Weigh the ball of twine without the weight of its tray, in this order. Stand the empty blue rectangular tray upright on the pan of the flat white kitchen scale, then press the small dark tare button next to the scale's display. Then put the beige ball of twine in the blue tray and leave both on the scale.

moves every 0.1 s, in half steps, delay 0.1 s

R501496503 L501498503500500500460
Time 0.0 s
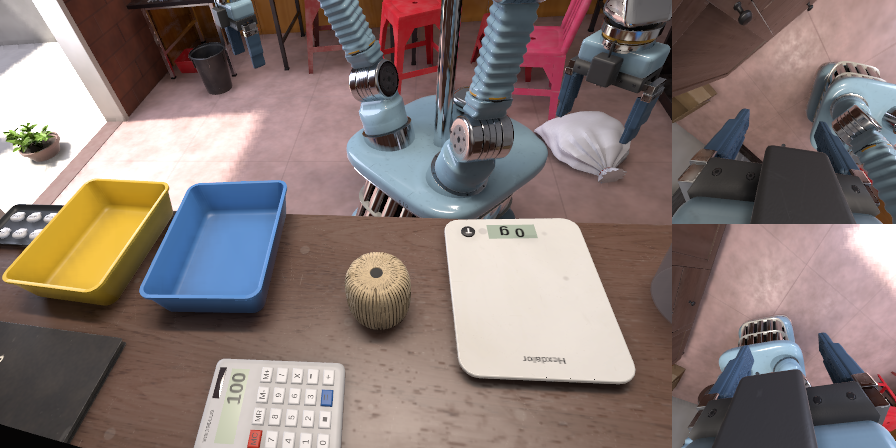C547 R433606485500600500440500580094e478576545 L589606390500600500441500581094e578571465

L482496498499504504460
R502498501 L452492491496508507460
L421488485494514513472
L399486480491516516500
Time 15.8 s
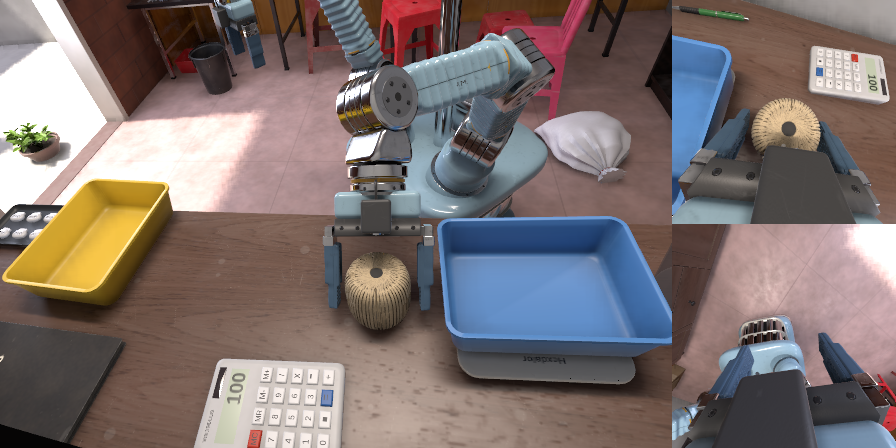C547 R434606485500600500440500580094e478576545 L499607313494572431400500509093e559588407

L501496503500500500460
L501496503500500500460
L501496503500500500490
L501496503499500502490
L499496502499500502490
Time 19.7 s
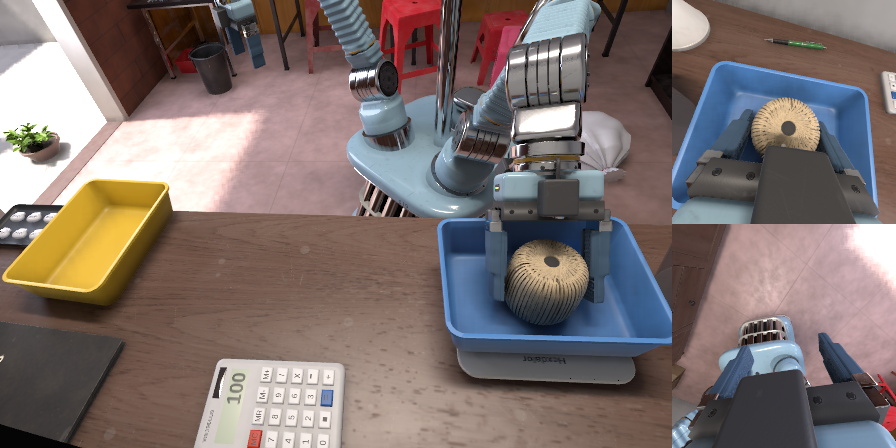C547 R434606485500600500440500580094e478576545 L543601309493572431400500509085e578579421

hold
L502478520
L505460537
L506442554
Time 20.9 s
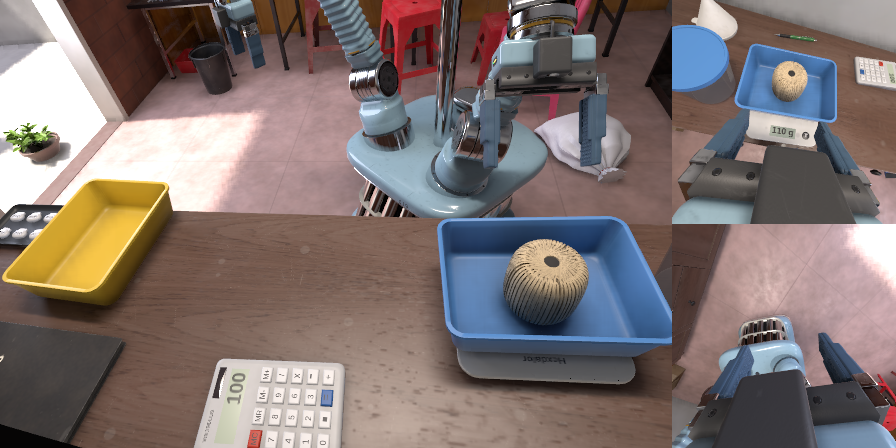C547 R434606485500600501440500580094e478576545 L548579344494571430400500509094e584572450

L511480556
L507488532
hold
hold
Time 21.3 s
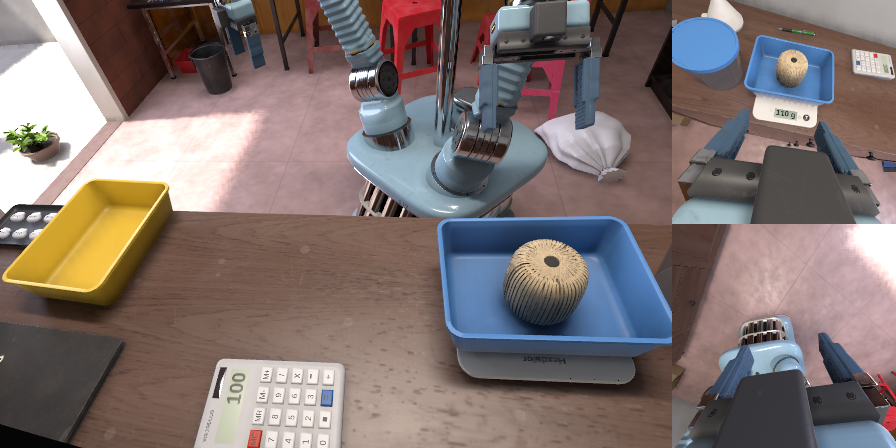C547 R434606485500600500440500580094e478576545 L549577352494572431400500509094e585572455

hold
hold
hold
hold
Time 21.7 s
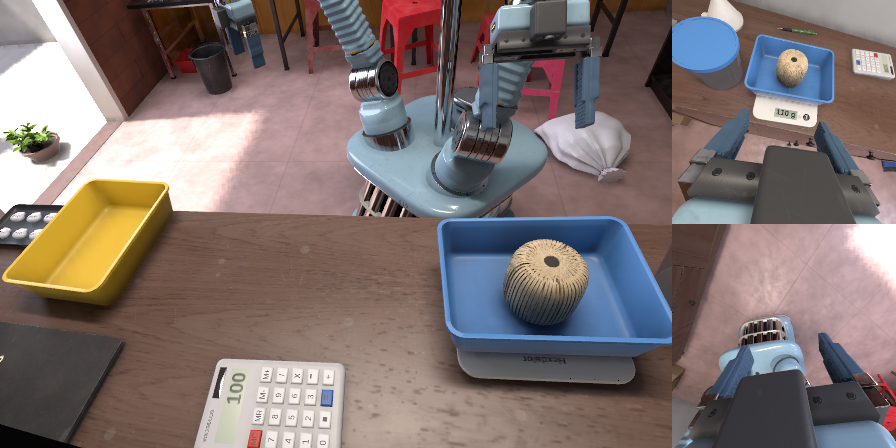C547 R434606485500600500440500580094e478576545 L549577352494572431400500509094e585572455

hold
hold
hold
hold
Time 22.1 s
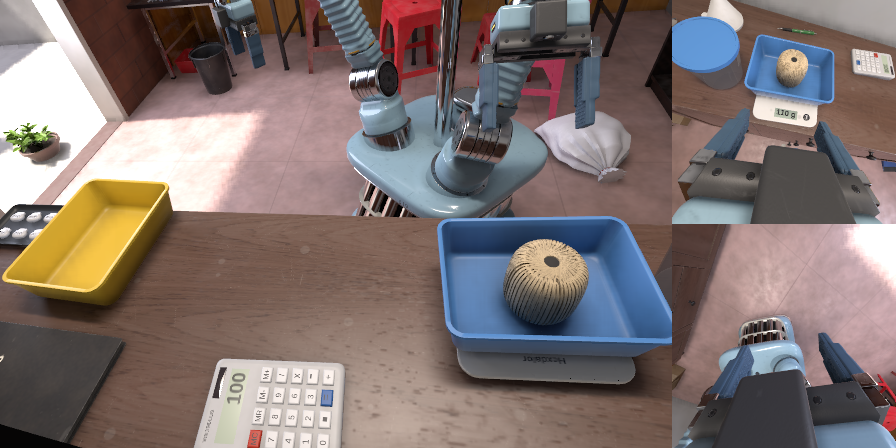C547 R434606485500600500440500580094e478576545 L549577352494572431400500509094e585572455

done
